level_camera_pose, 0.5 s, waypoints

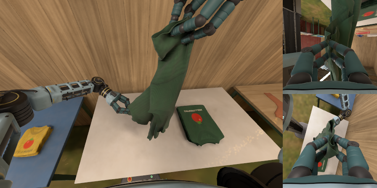R 87 64 240, -50 86 9, -34 -29 89, 0, tips 19 -1 131, 19 11 132, -19 8 132, -19 -8 132. L -75 444 283, 78 40 -48, 52 1 86, 0, tips 19 4 132, 19 -10 132, -19 -6 132, -19 5 131. Base. Head -5 48. Camera 837, 0 74 67, 100 0 0
R522516310450586509466471589000t500500500i500500500m500500500r500500500 L481611321578540452552501586000t500500500i500500500m500500500r500500500 B500500500 E500500

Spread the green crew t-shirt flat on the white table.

R525521311451587511472472592000t500530478i500455464m500457463r500543463 L463603318577554467539500592000t500469477i500545463m500542464r500459463
